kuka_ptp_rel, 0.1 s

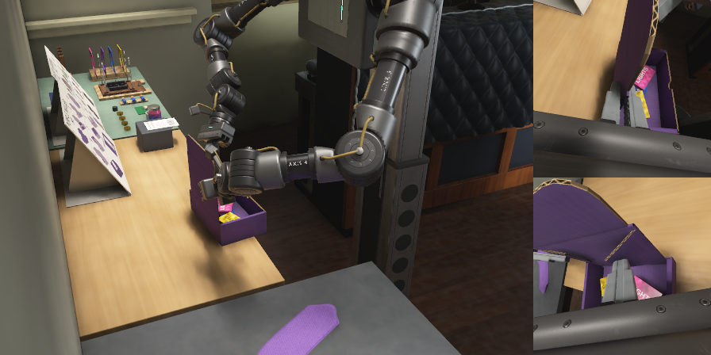R joints 47 34 -100 109 4 -44 94, 469 -56 938, 55 51 -66, 33 -86 -39, 0. L joints 33 29 -46 79 -61 3 20, 488 88 935, 2 -82 -57, -100 -3 0, 7. Torso joints 930. Base. Camera 832 1291 1650, -33 -81 -48, -92 38 -1

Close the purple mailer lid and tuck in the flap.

R: PTP_REL {A1 -1.58, A2 0.76, A3 -0.42, A4 2.58, A5 2.89, A6 -1.81, A7 -3.04}
L: PTP_REL {A1 -1.40, A2 0.69, A3 0.43, A4 1.90, A5 1.57, A6 -0.54, A7 -1.24}
L: GRIP(8.1)
